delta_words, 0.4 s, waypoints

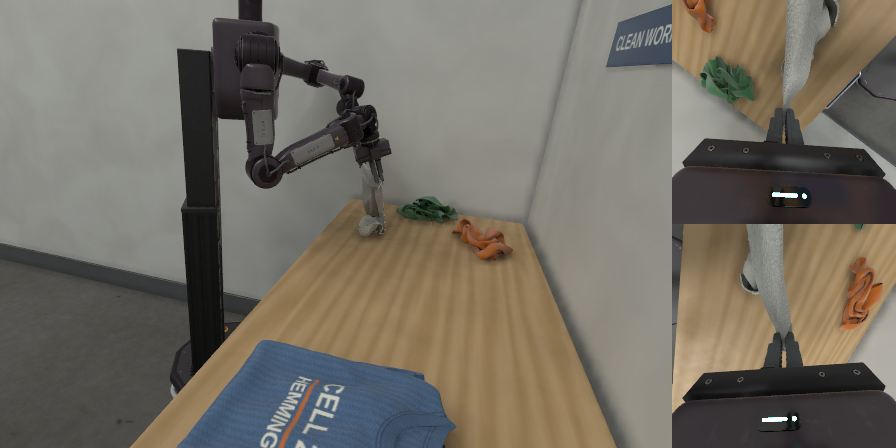R 164 333 1316, 33 94 6, 93 -34 17, 6. L 121 331 1555, 33 94 7, -93 34 -17, 4. Base. Camera 1372, 2 36 93, 100 -7 0

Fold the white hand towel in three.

R up 39 tipaway 0 close 2 L right 1 up 39 tipaway 0 close 4
